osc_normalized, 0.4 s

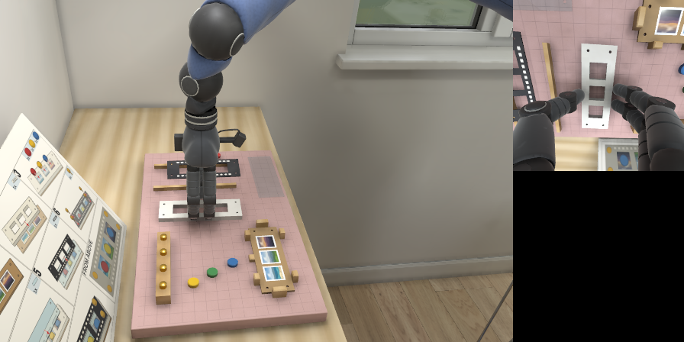R 838 -118 919, 0 0 -100, -21 98 0, 47, tips 0 -36 177, 15 34 178, -15 34 178. Camera 691 642 1502, 4 -84 -55, -99 -9 6

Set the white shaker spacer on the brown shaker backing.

[0.000, -0.003, -0.014, 0.000, 0.000, 0.000, 0.42, 0.000, 0.028, 0.000, 0.000, -0.023, 0.000, 0.000, -0.023, 0.000]
